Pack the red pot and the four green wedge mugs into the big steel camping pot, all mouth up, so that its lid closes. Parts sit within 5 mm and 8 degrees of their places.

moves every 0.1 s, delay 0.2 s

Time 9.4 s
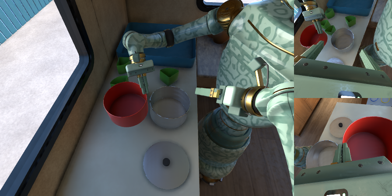C553 R499634361521569430405496468003e527628451 L550602331469567567593537507110e593610244

R548491524500492501500
R548491524500492501500
R548493524500492501500e518500524
R547497523499492501500
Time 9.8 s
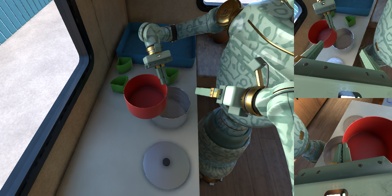C553 R520630370528569433410495457003e535627463 L550602331468567567593537507110e593610244

R544506521499492501500
R540514519500492501500
R526519513500494501500
R513520506499496501500
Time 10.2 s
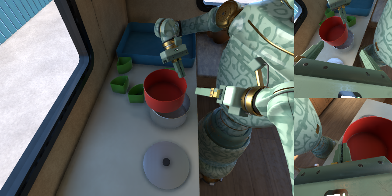C553 R539633379535569437416494447003e545627473 L550602331468567567593537507110e593610244

R504512502
R501503501500499501500
hold
hold
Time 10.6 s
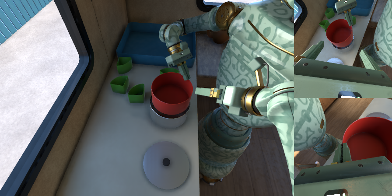C553 R542638380538569438418494443003e548628476 L550602331468567567593537507110e593610244

R499503499498500501500
R499507499496501502500
R500511499
R500514500
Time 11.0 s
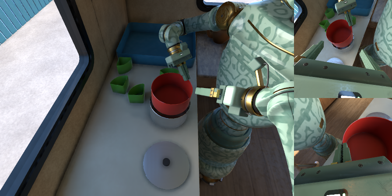C553 R542640380537568437418492443003e550628476 L550602331468567567593537507110e593610244

R500519499500500500500e508507499
R499522499500500499500e508509497
R498525499501500498500
R498526499501500498500
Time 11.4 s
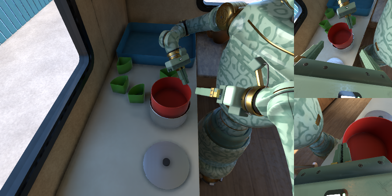C553 R542649380537568437418492443003e554631476 L550602331468567567593537507110e593610244

R499522499501500499500
R499517499500500499500
R499513500
R500510500
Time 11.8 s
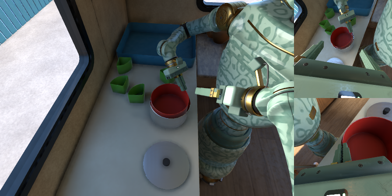C553 R541659380540568438418496443003e555634475 L550602331468567567593537507110e593610244

R501505500
hold
R500499500500500501500
hold
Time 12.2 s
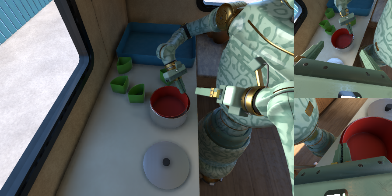C553 R541662380540568438418497443003e556634475 L550602331468567567593537507110e593610244

hold
R500500500500500500512
hold
hold
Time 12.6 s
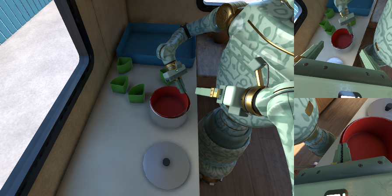C553 R541662380540568439418497443011e556634475 L550602331468567567593537507110e593610244

hold
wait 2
R493492502501503501500
R484486504503507501503
R472486506505511501500
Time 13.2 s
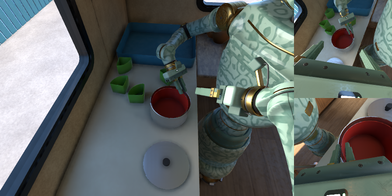C553 R541662380540568438418497444015e555634475 L550602331468567567593537507110e593610244

R461490507506513501500
R455493509507515501500e488494496
R453494509507515502504e488495495
R453495509507515502500e486494494
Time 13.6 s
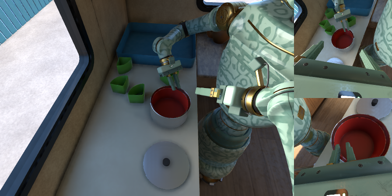C553 R527656383528573438409499458018e551630475 L550602331468567567593537507110e593610244

R454496510507516502503e486493494
R453498510507516502500e485493493
R454501510507515502500e485495491
R460512509507515501500
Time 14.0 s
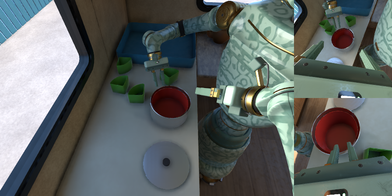C553 R507654388512580442402500481025e545627473 L550602331468567567593537507110e593610244

R467522507507514501500
R480524505506511502500
R492521502504508502500
R499512501502505501500
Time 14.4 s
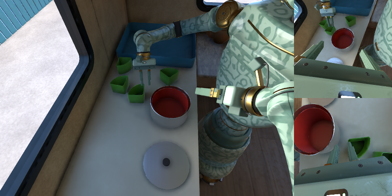C553 R490660392500586449400500501025e541628469 L550602331468567567593537507110e593610244

R500504500
hold
hold
R502511500500499500500
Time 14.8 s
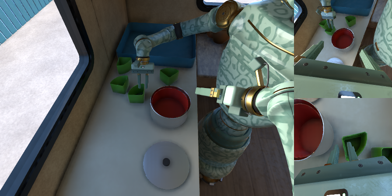C553 R489665392496587451400499508025e542630469 L550602331468567567593537507110e593610244

R503521501
R503522501
R501516500
R500509500500500501500
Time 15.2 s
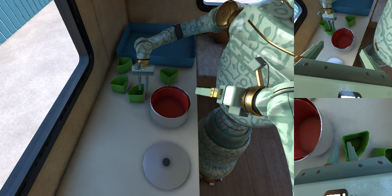C553 R490671393496587451400499507025e544632469 L550602331468567567593537507110e593610244

R500503500
hold
hold
R500500500500500500475
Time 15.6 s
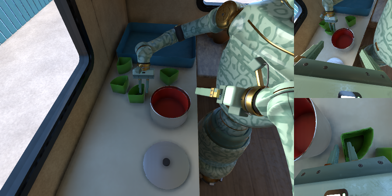C553 R490674392495587451400498506025e545633468 L550602331468567567593537507110e593610244

hold
hold
hold
R501498500
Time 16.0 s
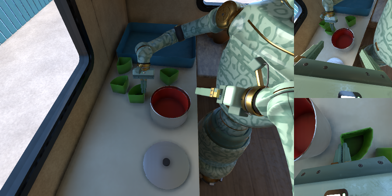C553 R490675392496587451400498506002e545633468 L550602331468567567593537507110e593610244

R501494500
R500489501e499498500
R500484501e497497500
R501481500
R501482500
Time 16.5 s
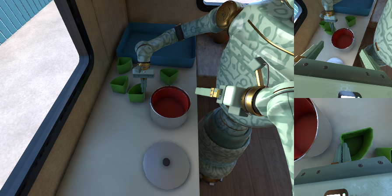C553 R490671393496587451400499506002e544632469 L550602331468567567593537507110e593610244

R501485500
R501492500
R500497500
hold
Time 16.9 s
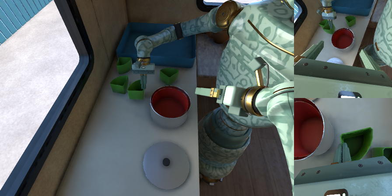C553 R490665392495587451400498507002e543630469 L550602331468567567593537507110e593610244

hold
R501486500
R502470500500501500500
R505458499500502500500
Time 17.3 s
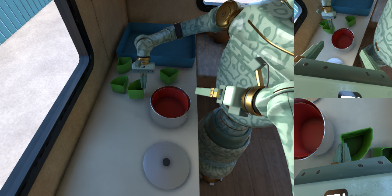C553 R490662392495587451400499507002e542629470 L550602331468567567593537507110e593610244

R511453496500502500500
R523457492500502500500e493490500
R535467487500502500500
R544482483500503499500
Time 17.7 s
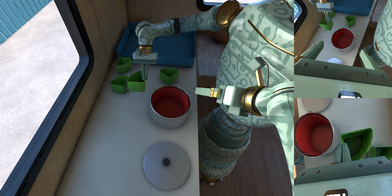C553 R495644390493587452401498510002e538622471 L550602331468567567593537507110e593610244

R549494481500503499500
R549502481500502499500
R546506482500502500500
R533512487500502500500
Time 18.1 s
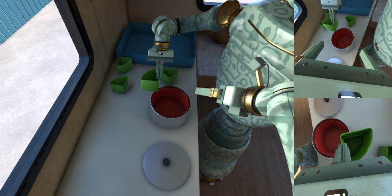C553 R514639382492587452401498515002e538625469 L550602331468567567593537507110e593610244

R519516493e509515496
R508511497499501499500e508511498
R503504499
R500500500500500500500
